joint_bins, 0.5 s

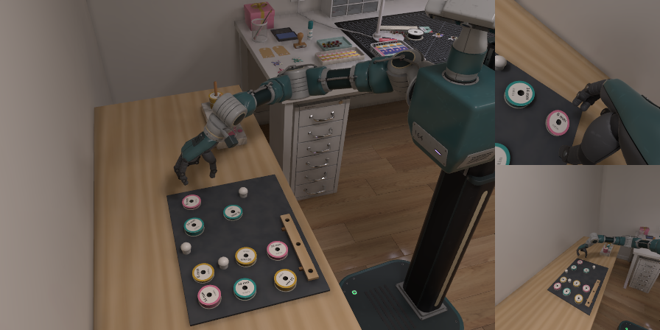R joints 60 48 -54 90 46 -74 41, 654 -242 114, 0 0 -100, 99 -10 0, 62, tips 15 8 124, 24 85 125, 6 86 126, -10 40 66, -21 39 60. Torso joints 657. Base. Camera 825 700 948, -25 -72 -64, -94 34 -3

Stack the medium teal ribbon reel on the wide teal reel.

129 79 111 86 99 140 143 167 128 128 128 128 128 128 128 128 128 128 128 128 128 128 128 128 128 128 128
